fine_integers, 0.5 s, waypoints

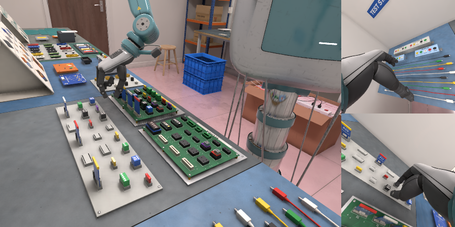R 294 -491 83, 9 -5 -99, 78 -62 10, 8, tips 15 30 124, 15 63 126, 6 44 74. L 491 113 307, 0 0 -100, -100 0 0, 96, tips 15 12 123, 21 -106 124, 4 -106 125. Base. Camera 801 -83 356, -82 -33 -47, -40 91 5
29390,-49051,8319,27533,13207,890,824,1532,3027,12450,1517,6345,12551,618,4359,7382,49147,11336,30703,22219,-22204,-7,9600,1521,1197,12310,2118,-10567,12424,410,-10621,12529,0,0,0

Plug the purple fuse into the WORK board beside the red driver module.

28592,-55955,4252,27462,12854,851,806,1532,3038,12450,1506,6341,12479,606,4367,7402,49129,11317,30714,22218,-22207,-10,9600,1522,1197,12310,2118,-10567,12424,410,-10621,12529,4,-3,0
